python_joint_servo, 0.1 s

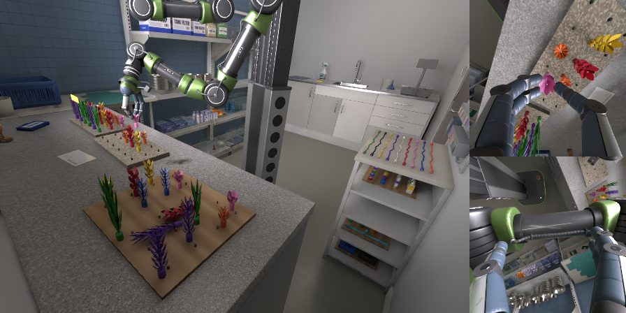R joints 0 79 129 0 111 0, 258 -224 1550, 0 0 -100, 100 0 0, 126, tips 0 -75 146, 12 74 147, -12 74 147. L joints -28 20 98 -39 -104 -114, 552 36 1046, 0 -4 -100, 62 78 -3, 17, tips 0 18 145, 12 -17 147, -12 -16 147. Torso joints 745. Base. Camera 558 1020 1324, -40 -80 -45, -91 41 6
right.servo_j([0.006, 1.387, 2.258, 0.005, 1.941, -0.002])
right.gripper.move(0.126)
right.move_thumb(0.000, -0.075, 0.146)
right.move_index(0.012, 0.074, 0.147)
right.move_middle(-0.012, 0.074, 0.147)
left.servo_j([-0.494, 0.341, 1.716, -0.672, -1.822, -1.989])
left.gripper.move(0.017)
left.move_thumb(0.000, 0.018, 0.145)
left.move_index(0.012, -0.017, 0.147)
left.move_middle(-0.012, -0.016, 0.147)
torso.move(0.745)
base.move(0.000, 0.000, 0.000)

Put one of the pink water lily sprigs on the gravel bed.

left.servo_j([-0.499, 0.325, 1.682, -0.663, -1.782, -1.951])
left.gripper.move(0.002)
left.move_thumb(0.000, 0.014, 0.144)
left.move_index(0.012, -0.013, 0.146)
left.move_middle(-0.012, -0.013, 0.146)
